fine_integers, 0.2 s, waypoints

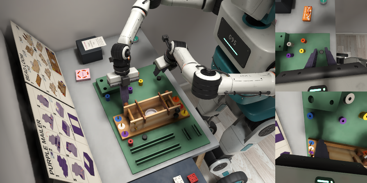R 555 -76 57, 5 33 -94, -100 -6 -7, 0. L 339 -212 62, 10 -41 -91, -97 -23 0, 33. Base. Camera 758 681 1114, -20 -60 -78, -95 32 0
55494,-7591,5657,-20837,19414,2794,0,33862,-21215,6175,22214,-17596,4865,3332,0,0,0

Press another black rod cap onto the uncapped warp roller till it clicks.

55501,-7594,5660,-20834,19413,2795,0,33930,-21228,6132,22207,-17584,4959,3332,3,2,3
